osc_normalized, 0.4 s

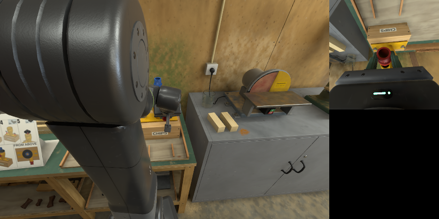R 424 -185 283, 56 -12 -82, 21 98 0, 36. Base. Camera -87 -25 729, 76 -23 -60, -29 -96 0

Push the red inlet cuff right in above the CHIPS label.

[0.041, -0.008, 0.000, 0.000, 0.000, 0.000, 1.00, 0.000, 0.000, 0.000]
